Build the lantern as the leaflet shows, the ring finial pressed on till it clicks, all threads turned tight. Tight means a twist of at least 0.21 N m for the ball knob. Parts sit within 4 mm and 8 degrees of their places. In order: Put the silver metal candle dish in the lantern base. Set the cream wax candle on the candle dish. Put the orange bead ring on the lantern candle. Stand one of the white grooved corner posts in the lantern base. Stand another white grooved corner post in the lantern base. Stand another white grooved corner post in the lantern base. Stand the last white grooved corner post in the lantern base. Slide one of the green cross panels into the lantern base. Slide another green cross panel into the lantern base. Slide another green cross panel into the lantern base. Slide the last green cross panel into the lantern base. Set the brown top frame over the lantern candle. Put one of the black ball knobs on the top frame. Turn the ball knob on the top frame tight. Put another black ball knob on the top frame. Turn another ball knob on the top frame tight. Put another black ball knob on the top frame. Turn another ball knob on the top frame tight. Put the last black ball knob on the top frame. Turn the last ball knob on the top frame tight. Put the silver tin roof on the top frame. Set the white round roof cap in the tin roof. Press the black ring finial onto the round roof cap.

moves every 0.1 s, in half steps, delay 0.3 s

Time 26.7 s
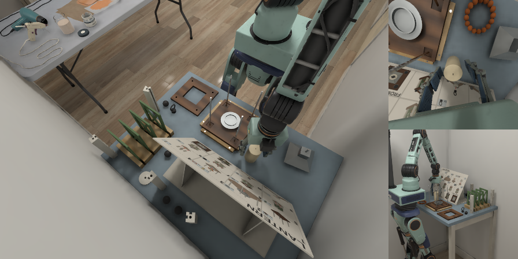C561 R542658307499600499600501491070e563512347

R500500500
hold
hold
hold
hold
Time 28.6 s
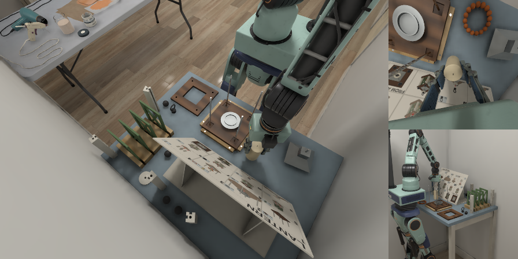C561 R543651310499600498600501491043e572508352

R511406558
R502406560
R494406560
R484412558504500501500
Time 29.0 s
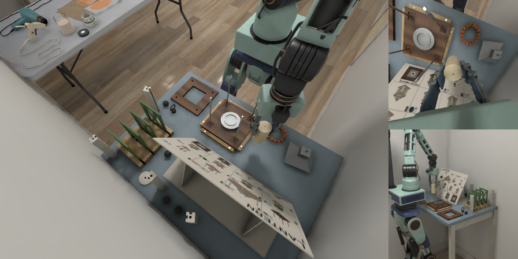C561 R546630320500600497600500491043e573494374

R471424555
R462452551
R455492543
R457536533
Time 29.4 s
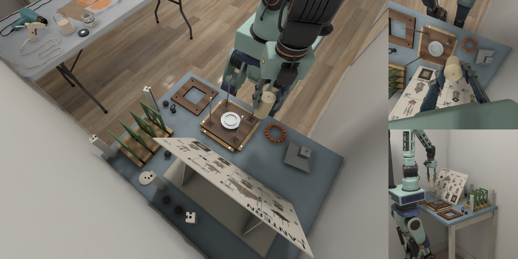C561 R543611333500600498600500491043e561487402

R462572524
R465592517500500500500e552514391
R464600512
R467596509
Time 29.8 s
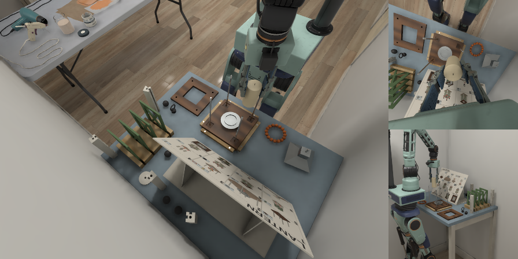C561 R534617341500600499600500491043e561487400

R472588508
R480568508
R489542504
R498520501
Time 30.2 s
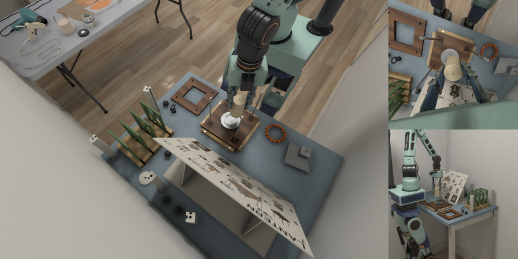C561 R528636343500600500600500490043e566492378

R500506500
hold
hold
hold
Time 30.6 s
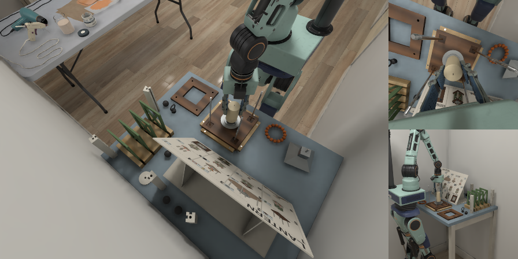C561 R525645344499600499600500491043e561497367

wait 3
R500502500
R500506500
R500508500
R500506500
R500506500
R500508500
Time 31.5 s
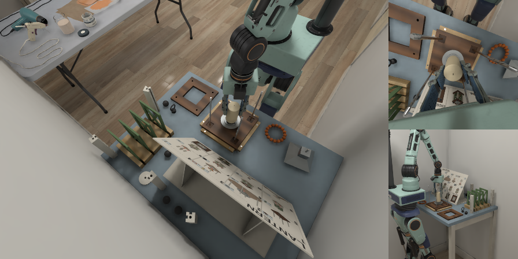C561 R526646344500600499600500490043e561498366

R500508500
R500508500
hold
hold
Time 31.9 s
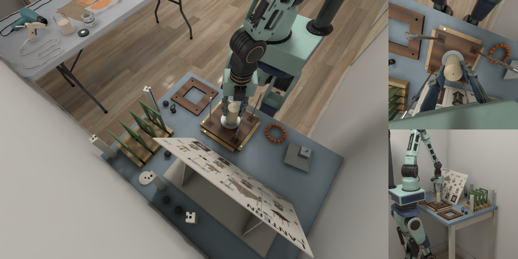C561 R526647344500600499600500491043e560499364

R500502500500500500517
hold
hold
hold
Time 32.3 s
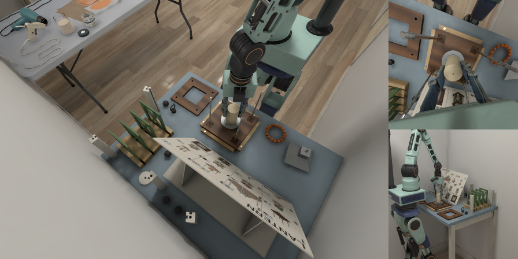C561 R526648344499600499600500491043e559499364

hold
hold
R500486500
R500468500
R500440500
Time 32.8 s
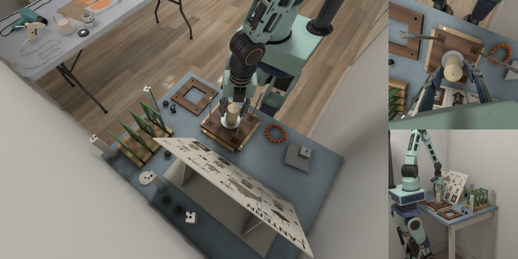C561 R526648344499600499600500491061e559499364

R500416500
R504396499
R513392497502498500540
R533402491502494500540
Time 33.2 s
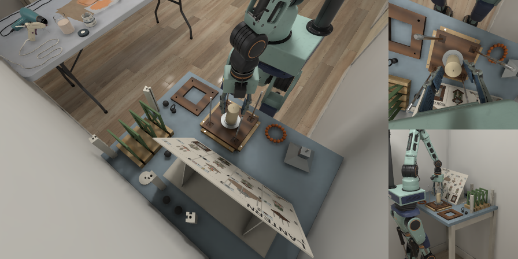C561 R526639344500600499600500491061e564493376

R553424486502490500540
R572464480501488502540
R588504475501486502529
R589546478502484500500
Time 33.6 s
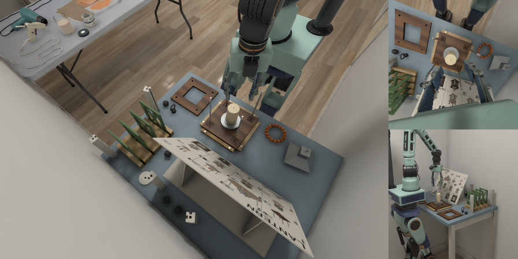C561 R531617343500600498600500494073e558487404

R583574480500486498500
R572592482500488498500e588522395
R564600482499488498500e585534388
R561604483499490498500e565544390
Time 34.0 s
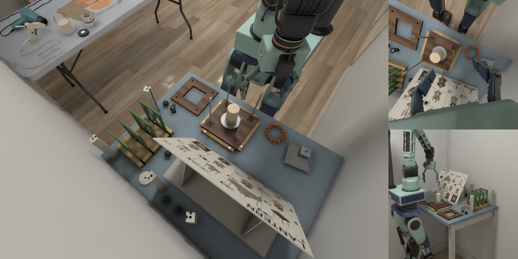C561 R547618338498600499600502503108e562487400

R557602485499490498500e538550398
R548594487499492498500
R539580491499494498500
R526558494
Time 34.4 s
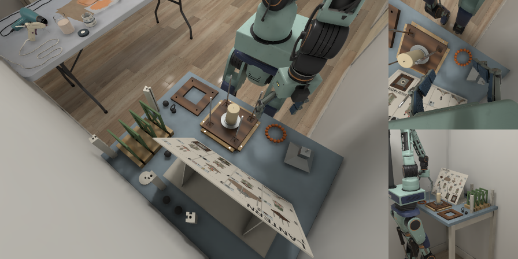C561 R562640334498600500599502511108e580494376

R513536497497498497500
R504516499
hold
hold
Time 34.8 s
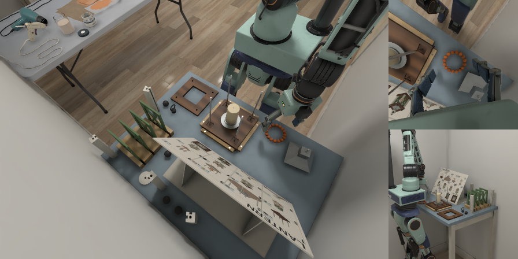C561 R571658332499600500599501516108e582506358

hold
hold
R500512500
R500526500
